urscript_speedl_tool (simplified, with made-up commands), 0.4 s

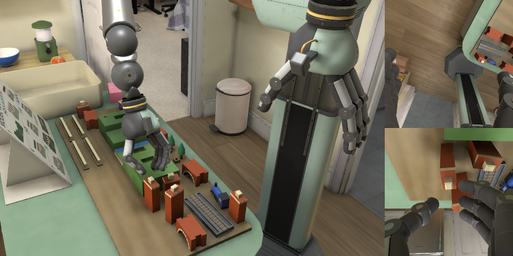R -93 581 747, 23 92 -32, 81 0 58, 25, tips 0 -22 143, 23 21 145, 0 21 145, -23 21 145. L 182 285 491, 0 100 0, -76 0 65, 126, tips 0 76 145, 23 -74 147, 0 -74 147, -23 -74 147. Base. Camera 729, 1 53 85, 100 -2 0

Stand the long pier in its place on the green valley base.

right: speedl(in_tool([0.038, 0.000, 0.086, 0.00, 0.00, 0.00]), a=5)
right: rq_move(184)
right: set_thumb([0.000, -0.016, 0.005])
right: set_index([0.000, 0.010, 0.003])
right: set_middle([0.000, 0.010, 0.003])
right: set_ring([0.000, 0.010, 0.003])
left: speedl(in_tool([0.000, 0.000, 0.000, 0.00, 0.00, 0.00]), a=5)
left: rq_move(0)
left: set_thumb([0.000, 0.000, 0.000])
left: set_index([0.000, 0.000, 0.000])
left: set_middle([0.000, 0.000, 0.000])
left: set_ring([0.000, 0.000, 0.000])
set_base([0.000, 0.000, 0.000])
